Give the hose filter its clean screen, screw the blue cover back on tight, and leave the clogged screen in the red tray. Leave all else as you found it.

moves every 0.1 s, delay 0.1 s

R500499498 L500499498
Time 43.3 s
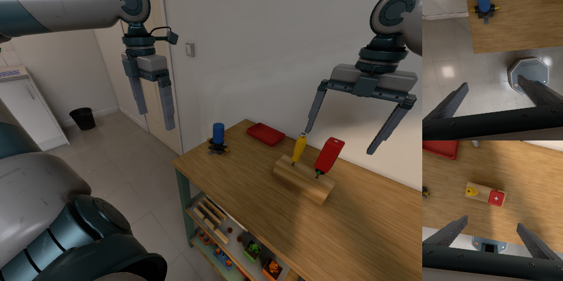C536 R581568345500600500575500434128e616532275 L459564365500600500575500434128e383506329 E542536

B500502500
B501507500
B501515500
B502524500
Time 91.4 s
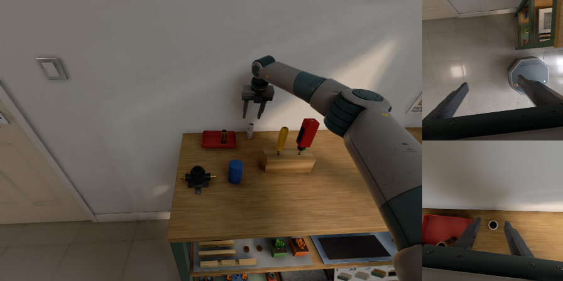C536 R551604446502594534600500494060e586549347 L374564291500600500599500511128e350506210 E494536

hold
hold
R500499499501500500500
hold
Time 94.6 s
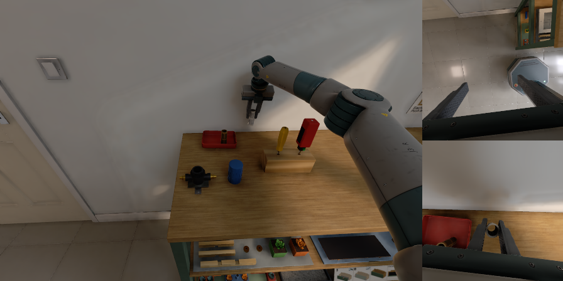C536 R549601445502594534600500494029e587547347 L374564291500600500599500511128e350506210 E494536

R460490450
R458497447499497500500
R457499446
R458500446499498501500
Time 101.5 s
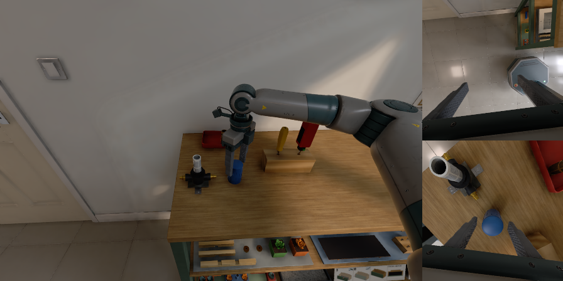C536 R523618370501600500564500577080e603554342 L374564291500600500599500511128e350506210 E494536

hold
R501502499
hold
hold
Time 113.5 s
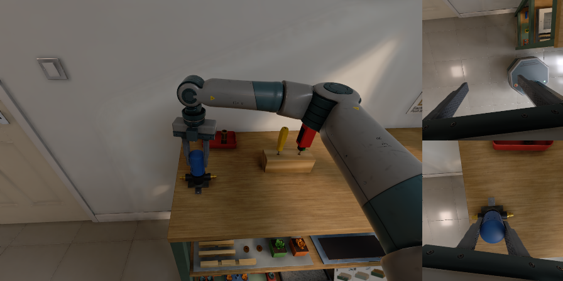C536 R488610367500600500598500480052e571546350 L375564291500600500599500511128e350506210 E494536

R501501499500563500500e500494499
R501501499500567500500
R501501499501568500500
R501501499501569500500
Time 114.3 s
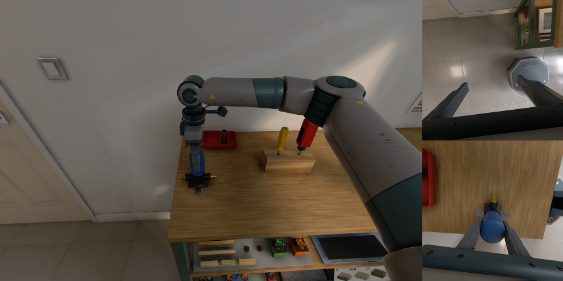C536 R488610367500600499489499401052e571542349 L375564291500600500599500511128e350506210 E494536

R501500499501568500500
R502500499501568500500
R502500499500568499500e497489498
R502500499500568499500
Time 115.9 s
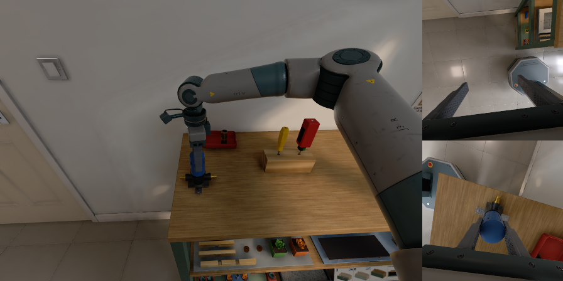C536 R488610367500600500482500598052e569528346 L375564291500600500599500511128e350506210 E494536

hold
hold
R501499499500500500515
R501499499500500500512
hold
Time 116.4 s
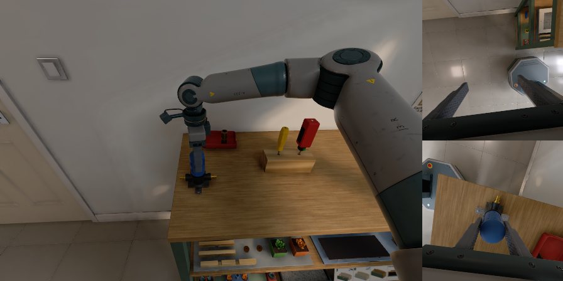C536 R488610367500600500483500599063e569528346 L375564291500600500599500511128e350506210 E494536

R501499499
R501499499500496500500
R501499499500488500500
R501499499500473500500
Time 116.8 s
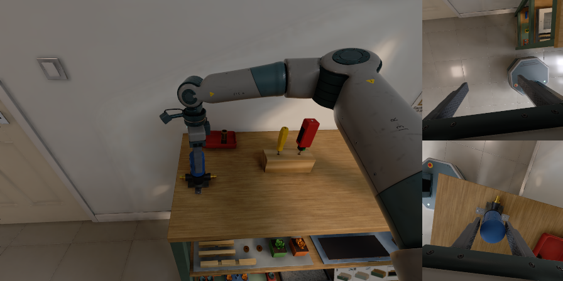C536 R488610367500600500481500598064e569528346 L375564291500600500599500511128e350506210 E494536

R501499499500456500500
R501499499500442500500
R501499499500435500500
R501499499500433500500
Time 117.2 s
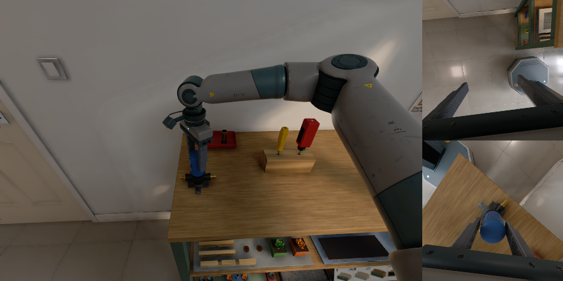C536 R488610367500600500436500577064e570531347 L375564291500600500599500511128e350506210 E494536

R501499499500432500500e499510503
R501499499500432500500
R501499499500432500500
R501500499500432500500
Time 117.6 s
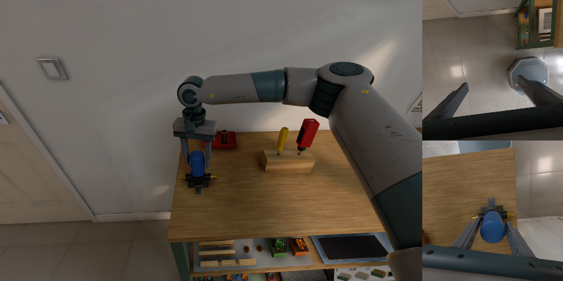C536 R488610367500600500400500510064e570535348 L375564291500600500599500511128e350506210 E494536

R502499499500432500500
R501499499500432500500
R501499499500432500500
R501499499500432500500
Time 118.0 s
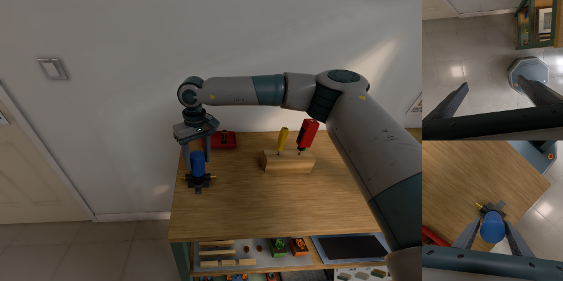C536 R488610367500600500429500429064e571539348 L375564291500600500599500511128e350506210 E494536

R501500499500432500500
R501500499500432500500e499507501
R501499499500432500500
R501499499500432500500
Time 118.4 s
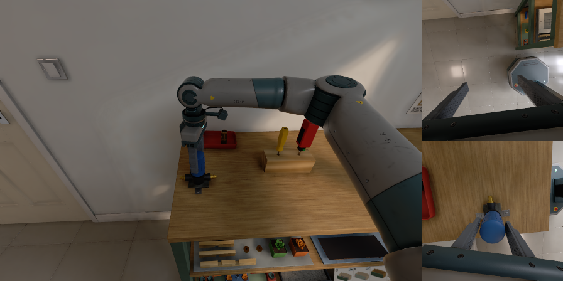C536 R488610367500600500490500401064e571541349 L375564291500600500599500511128e350506210 E494536

R501499499499432500500
R501499499499432500500
R501499500500432500500
R501499500500432500500
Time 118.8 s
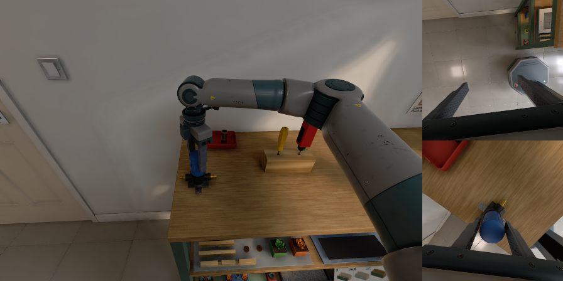C536 R488610367500600500563499422064e571544349 L375564291500600500599500511128e350506210 E494536

R501499499500432500500
R501500498500444500500e498505501
R501499499500464500500
R501499499
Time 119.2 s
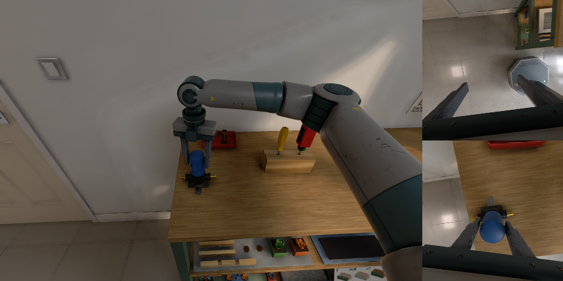C536 R488610367500600500599500487064e571546350 L375564291500600500599500511128e350506210 E494536

hold
R501499499
hold
R501499499500500500460
R501499499500500500460
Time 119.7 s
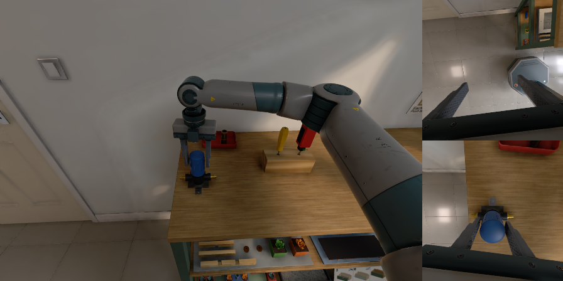C536 R488610367500600500600500492064e571546350 L375564291500600500599500511128e350506210 E494536

R501499499500500500460
R501499499500500500490
R501499499500502500490
R501500499500508500490
R501501500500518500500
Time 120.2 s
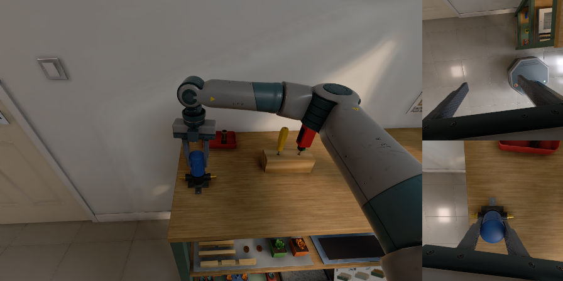C536 R488610367500600500600500491051e571546350 L375564291500600500599500511128e350506210 E494536

R501501500500536500500
R501501500500552500500
R501501500500563500500e500494499
R501501500500567500500
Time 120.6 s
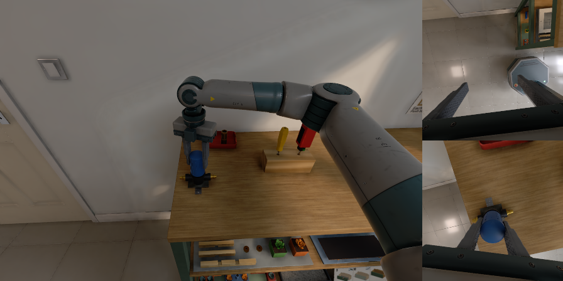C536 R488610367500600500587500451051e571545350 L375564291500600500599500511128e350506210 E494536

R501501500501568500500
R501501500501569500500
R501501500501569500500
R501501500501569500500
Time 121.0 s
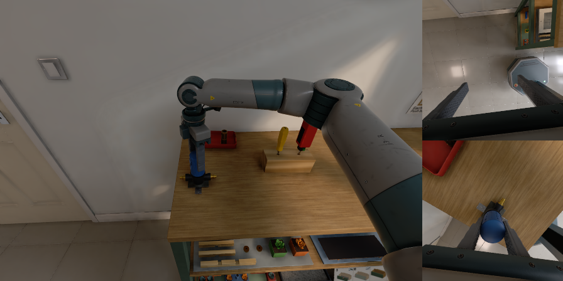C536 R487610367500600499528499404051e571543349 L375564291500600500599500511128e350506210 E494536

R502501499501569500500e499492499
R502500499501569500500
R502500499501569500500
R502500499500568500500
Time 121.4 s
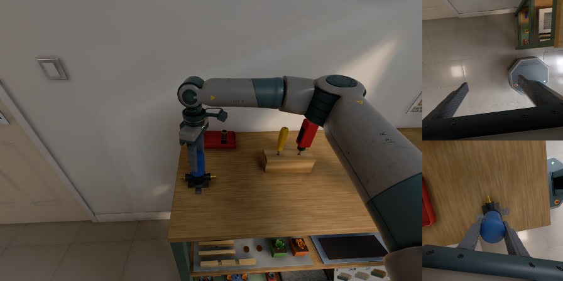C536 R487611367500600500461499408051e571541349 L375564291500600500599500511128e350506210 E494536

R501500499500568499500
R501500499500568499500e496489498
R501500499500568499500
R501500499500568499500
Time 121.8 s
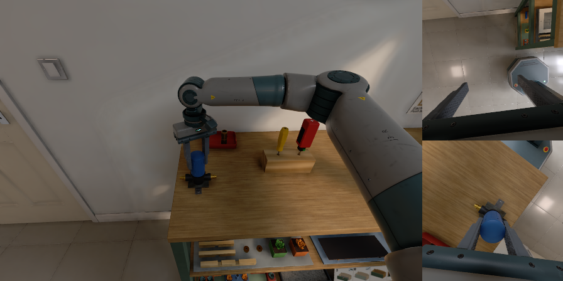C536 R487611367500600500407499463051e571538348 L375564291500600500599500511128e350506210 E494536

R501500499500568499500
R501500499500568499500
R501500499500568499500
R501499499500568499500
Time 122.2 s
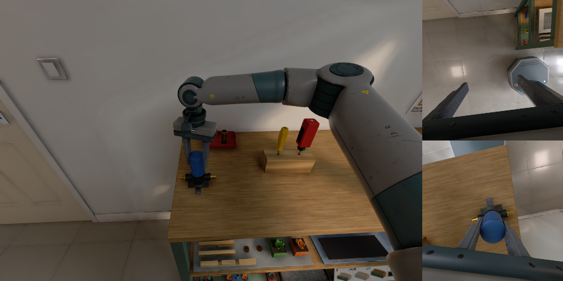C536 R487611367499600500412500548051e570534347 L375564291500600500599500511128e350506210 E494536

R501499499500569499500
R501499499500565499500e494487497
R501499499500547500500
hold
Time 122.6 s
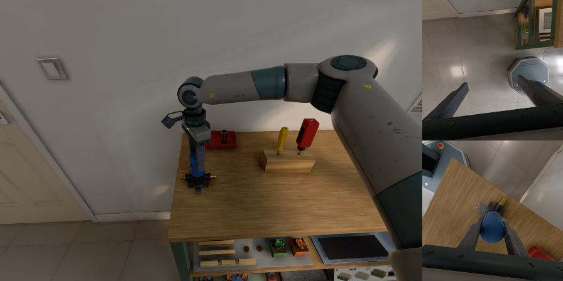C536 R487611367500600500462500592051e569531347 L375564291500600500599500511128e350506210 E494536

hold
hold
hold
R501499499
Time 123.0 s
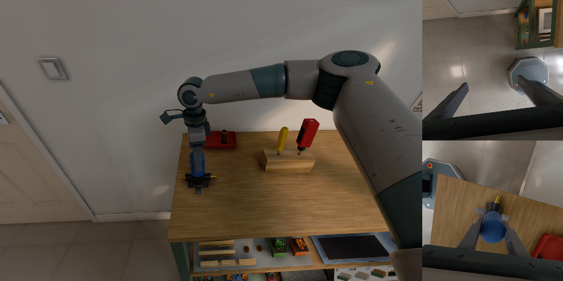C536 R488611367500600500483500598051e569529346 L375564291500600500599500511128e350506210 E494536

R501499499500501500515
R501499499500501500512
hold
hold
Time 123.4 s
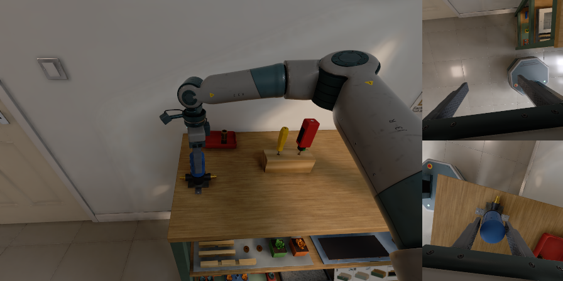C536 R488611367500600500483500599063e569529346 L375564291500600500599500511128e350506210 E494536

R502499499500495500500
R502499499500487500500
R501499499500473500500
R501499499500455500500
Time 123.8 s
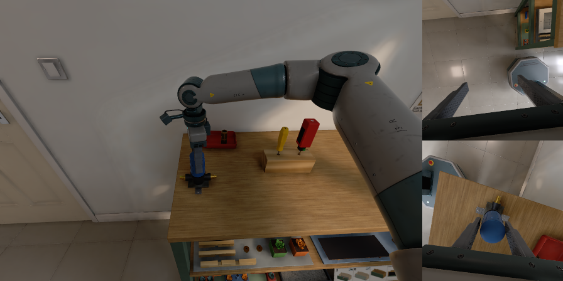C536 R488611367500600500475500597063e569529346 L375564291500600500599500511128e350506210 E494536

R501499499500441500500
R501499499500433500500
R501500499500431500500
R501499499500430500500
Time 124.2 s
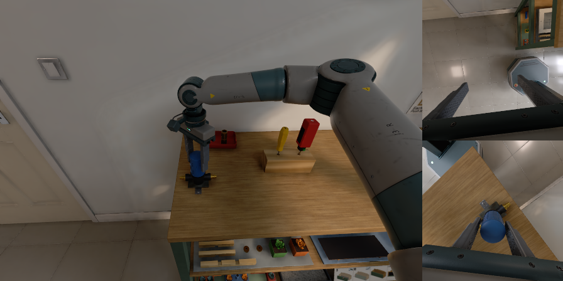C536 R488611367500600500416500554063e570534347 L375564291500600500599500511128e350506210 E494536

R501500499500430500500e500509502
R501499499500430500500
R501499499500430500500
R501499499500430500500
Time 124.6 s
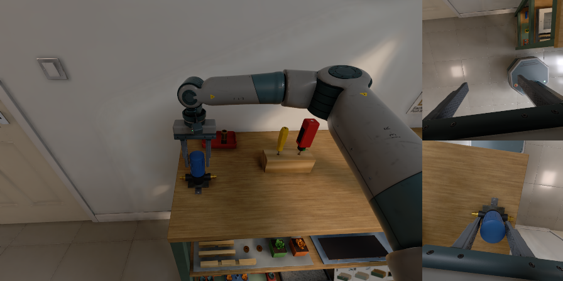C536 R488611367500600500403500477063e570537348 L375564291500600500599500511128e350506210 E494536

R501499500500430500500
R501500500500430500500
R501499499500430500500
R501500499500430500500
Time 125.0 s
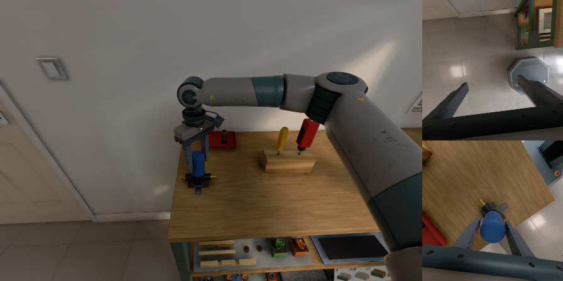C536 R488611367500600500441500419063e570540349 L375564291500600500599500511128e350506210 E494536

R501499499500430500500
R501499499500430500500
R501499499499430500500e499506501
R501499499499430500500
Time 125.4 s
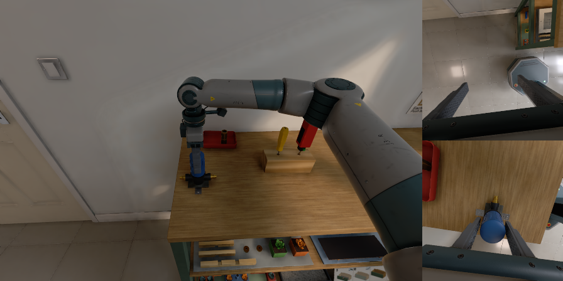C536 R488611367500600500527500404063e571544349 L375564291500600500599500511128e350506210 E494536

R501499499500430500500
R501499499500430500500
R501499499500430500500
R501499499500430500500
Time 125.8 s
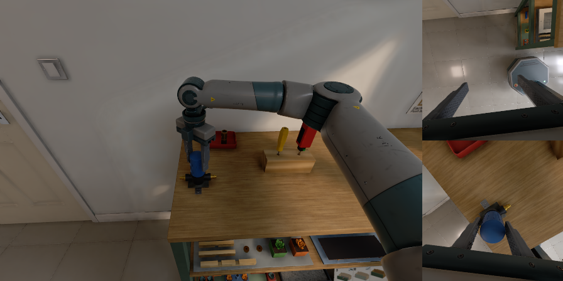C536 R488611367500600500583500445063e571545349 L375564291500600500599500511128e350506210 E494536

R501500499500430500500
R501499499500430500500
R501499499500442500500
R501499499500463500500
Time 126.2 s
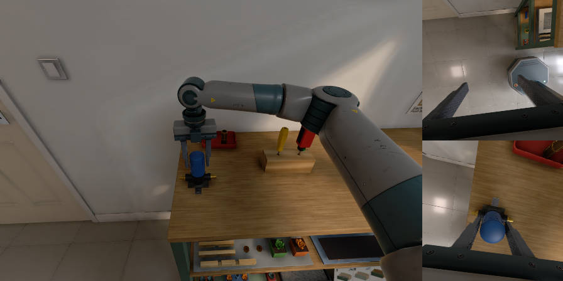C536 R488611367500600500596500529063e571548350 L375564291500600500599500511128e350506210 E494536

hold
hold
hold
hold
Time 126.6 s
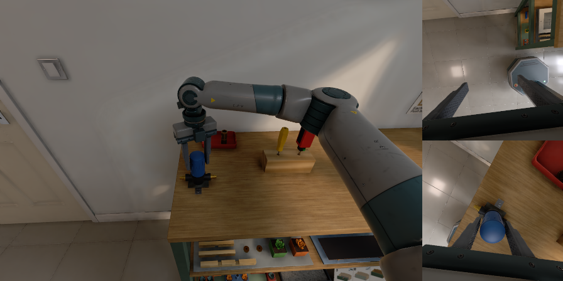C536 R488611367500600500590500543063e571549350 L375564291500600500599500511128e350506210 E494536

R501499499500501500460
R501499499500500500460
R501499499500500500460
R501499499500500500490
R501499499500502500490
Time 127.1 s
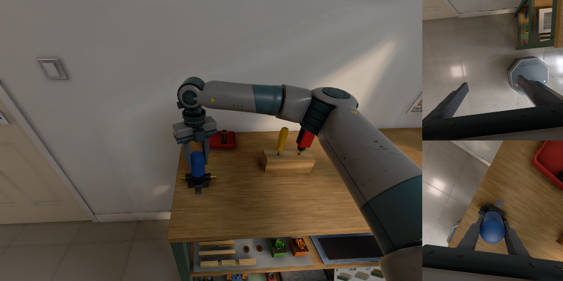C536 R488611367500600500590500543051e571549350 L375564291500600500599500511128e350506210 E494536

R501500499500508500490e498498500
R501501499500518500500
R501501499500536500500
R501501499500552500500
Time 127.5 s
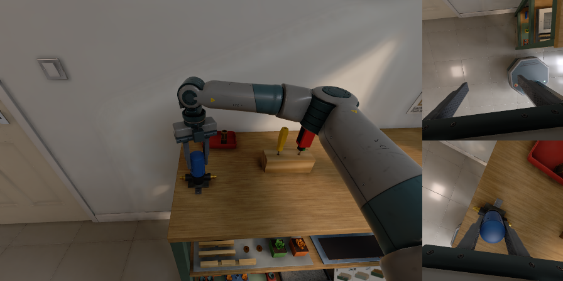C536 R488611367500600500597500526051e571548350 L375564291500600500599500511128e350506210 E494536

R501501499500563500500
R501501499500567500500e500493499
R501501499500568500500
R501501499500568500500
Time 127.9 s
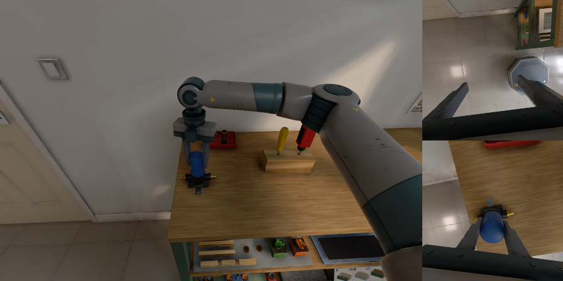C536 R488611367500600500589500455051e571545350 L375564291500600500599500511128e350506210 E494536

R501501499500568500500
R501501499500568500500
R501501499500569500500
R501501499500569500500
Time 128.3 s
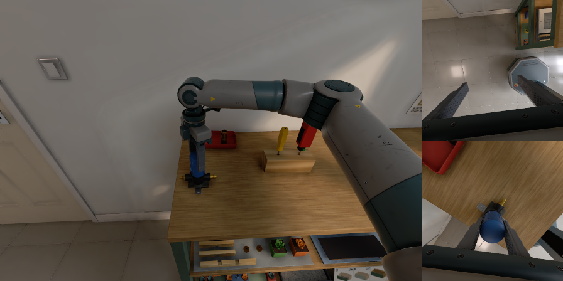C536 R488611367500600500541500409051e571544349 L375564291500600500599500511128e350506210 E494536

R501501499500569500500
R501500499500568500500
R501500499500568500500e497491499
R501500499500568500500
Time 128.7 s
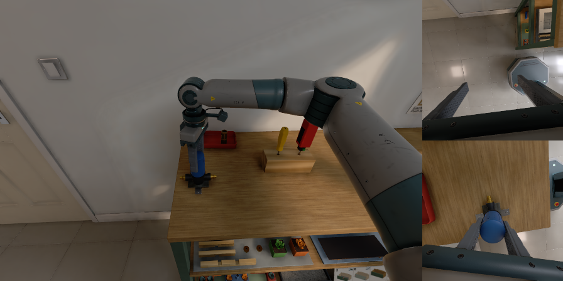C536 R488611367500600500455500411051e571542349 L375564291500600500599500511128e350506210 E494536

R501500499500568500500
R501500499500568500500
R501500499500568500500
R501500499500569500500
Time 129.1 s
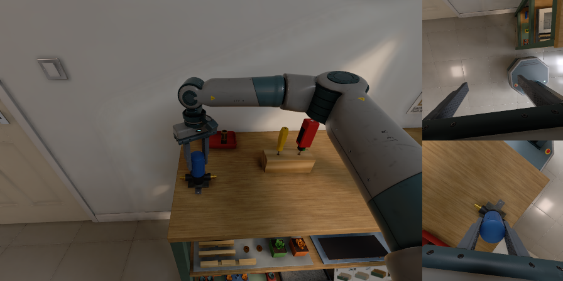C536 R488611367500600500409500459051e571539349 L375564291500600500599500511128e350506210 E494536

R501500499500569500500e496489498
R501500499500568500500
R501500499500568500500
R502500499500565500500
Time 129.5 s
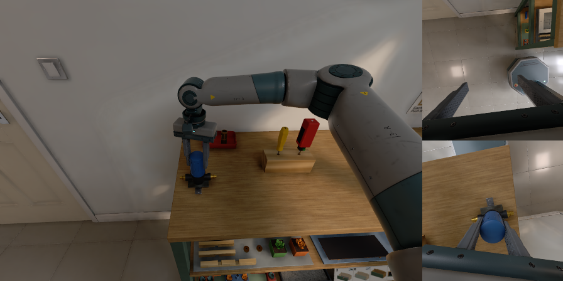C536 R488611367500600500410500544051e570535348 L375564291500600500599500511128e350506210 E494536

R502499499500547500500
R502499499500527500500
hold
R501499499
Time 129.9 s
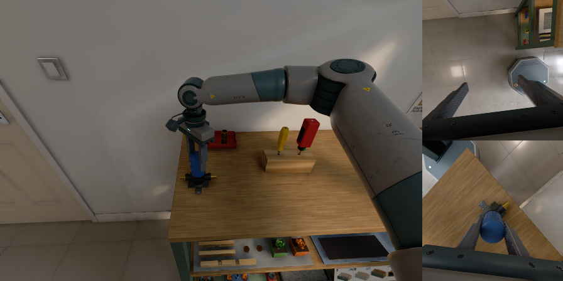C536 R488611367500600500434500575051e570533347 L375564291500600500599500511128e350506210 E494536

hold
hold
R502499499500502500540
R502499499500502500540
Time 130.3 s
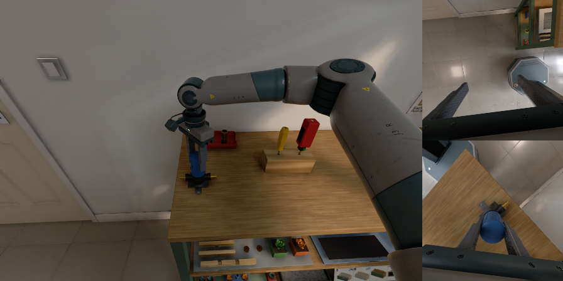C536 R488611367500600500435500576071e570533347 L375564291500600500599500511128e350506210 E494536

R501499499500501500529
hold
hold
hold
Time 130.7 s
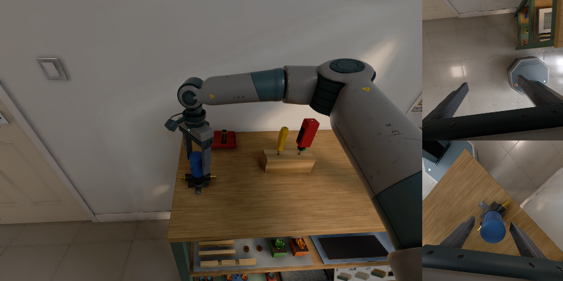C536 R488611367500600500436500577091e570533347 L375564291500600500599500511128e350506210 E494536

hold
hold
R501494499
R501485499
R501470499
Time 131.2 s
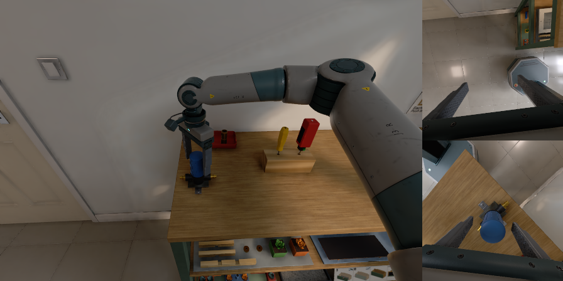C536 R488611367500600500436500577100e570533347 L375564291500600500599500511128e350506210 E494536

R502454499
R508446494500499500500
R518446485500497500500
R530454476500496500500
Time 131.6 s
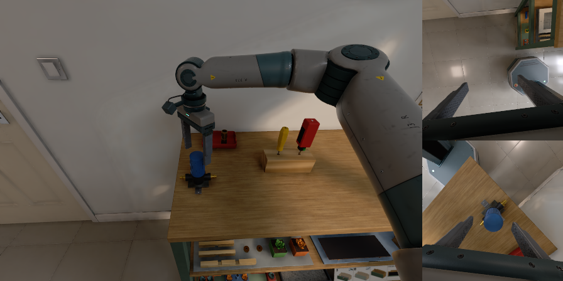C536 R489596366500600500435500576100e571526345 L375564291500600500599500511128e350506210 E494536

R539463469500496500500
R540473469500496500500
R534481473
R523488481499498499500
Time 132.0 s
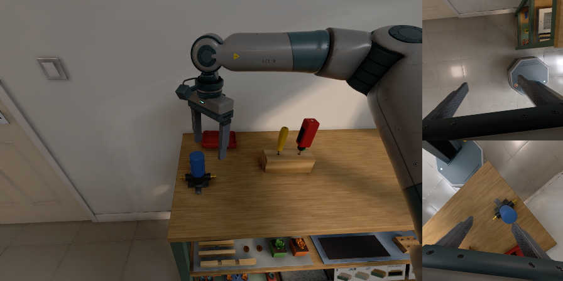C536 R501584357499600501432499573100e585518340 L375564291500600500599500511128e350506210 E494536

hold
hold
hold
hold
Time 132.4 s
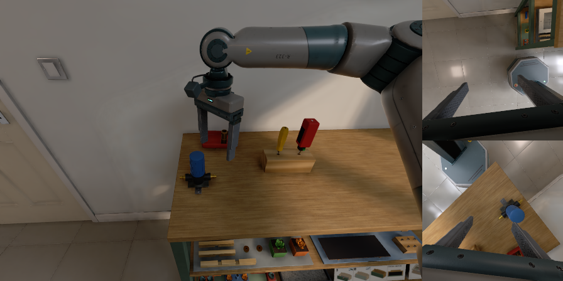C536 R504582354500600500431500572100e588517339 L374564291500600500599500511128e350506210 E494536

hold
hold
hold
hold
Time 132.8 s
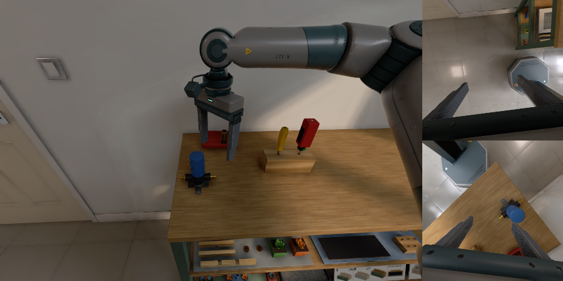C536 R504582354501600500431501572100e587517339 L374564291500600500599500511128e350506210 E494536

hold
hold
hold
hold
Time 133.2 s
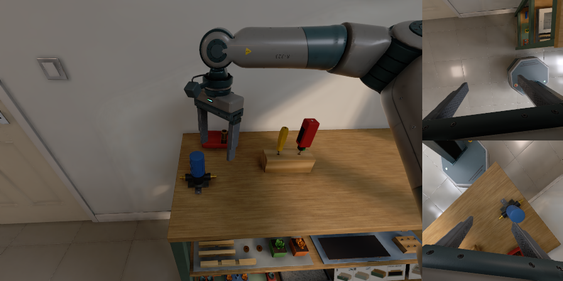C536 R504582354501600500431501572100e587517339 L374564291500600500599500511128e350506210 E494536

hold
